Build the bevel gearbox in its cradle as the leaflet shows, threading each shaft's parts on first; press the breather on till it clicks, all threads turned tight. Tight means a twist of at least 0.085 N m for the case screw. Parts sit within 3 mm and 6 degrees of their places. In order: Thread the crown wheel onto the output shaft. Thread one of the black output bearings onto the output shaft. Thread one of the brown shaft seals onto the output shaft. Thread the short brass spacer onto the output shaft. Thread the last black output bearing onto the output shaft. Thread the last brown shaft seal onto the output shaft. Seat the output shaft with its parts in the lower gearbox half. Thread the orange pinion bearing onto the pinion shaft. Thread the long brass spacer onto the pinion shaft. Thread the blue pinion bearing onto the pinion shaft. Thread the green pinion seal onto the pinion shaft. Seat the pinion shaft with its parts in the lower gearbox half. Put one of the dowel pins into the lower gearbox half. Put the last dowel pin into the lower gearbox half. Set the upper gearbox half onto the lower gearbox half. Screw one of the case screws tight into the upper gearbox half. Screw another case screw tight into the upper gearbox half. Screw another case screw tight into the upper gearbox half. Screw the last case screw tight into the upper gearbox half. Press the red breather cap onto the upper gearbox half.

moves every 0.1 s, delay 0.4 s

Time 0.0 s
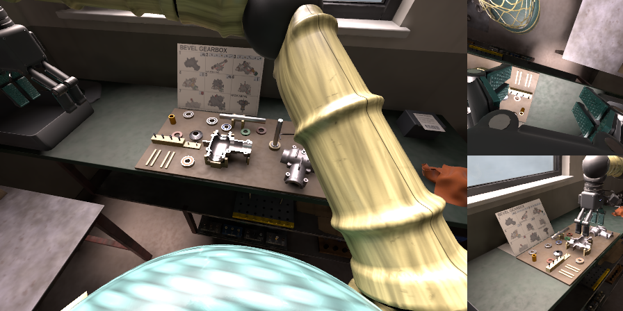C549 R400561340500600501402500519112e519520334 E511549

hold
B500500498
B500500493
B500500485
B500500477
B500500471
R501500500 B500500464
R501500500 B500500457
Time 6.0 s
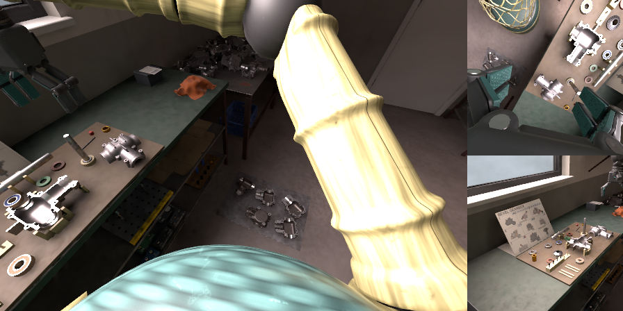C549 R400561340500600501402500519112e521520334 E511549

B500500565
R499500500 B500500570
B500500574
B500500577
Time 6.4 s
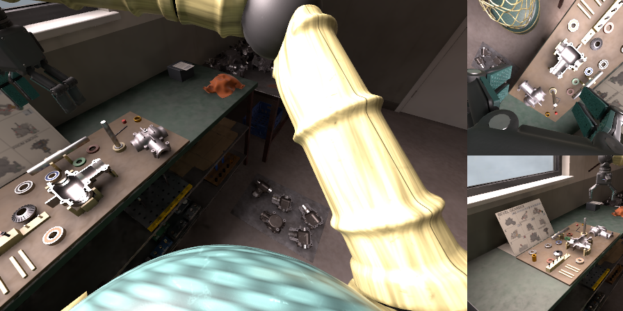C549 R400561340500600501402500519112e521520333 E511549

B500500579
B500500580
R500500499 B500500581
B500500582
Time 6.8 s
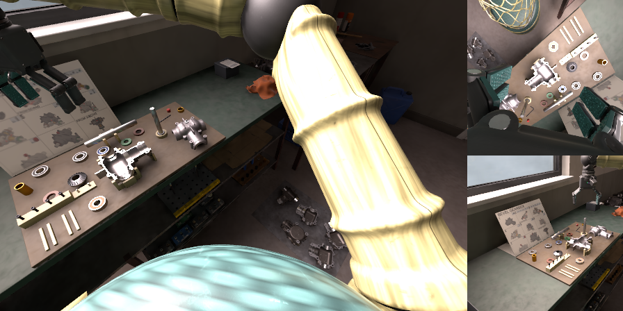C549 R399561340500600501402500519112e522520333 E511549

B500500581
B500500579
B500500576
B500500573
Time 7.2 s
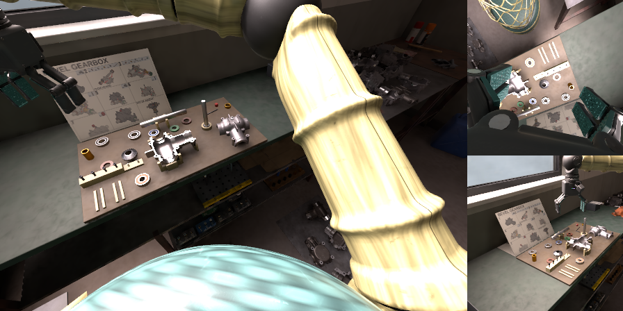C549 R399561340500600501402500519112e522520333 E511549

B500500570
B500500565
B500500560
R501499500 B500500554
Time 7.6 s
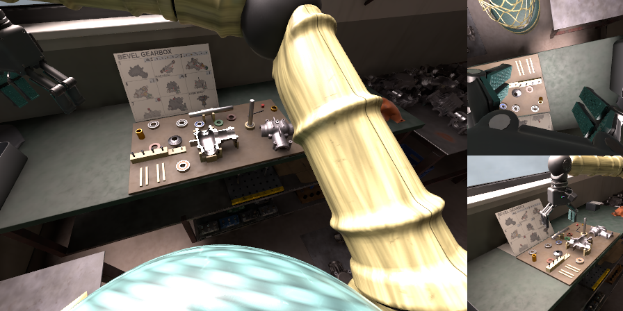C549 R399561340500600501402500519112e522520333 E511549

B500500548
R501500501 B500500541
B500500534
B500500526
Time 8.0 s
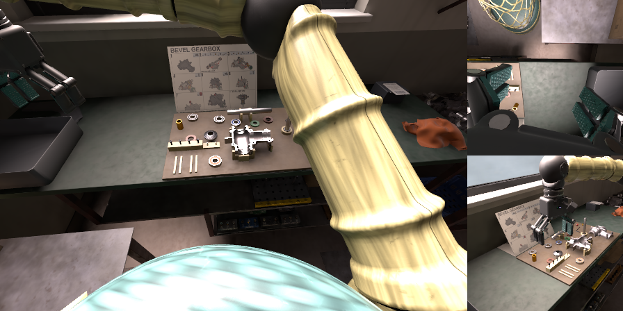C549 R399561340500600501402500519112e521520333 E511549

R501499500 B500500518
R502499500 B500500510
hold
hold
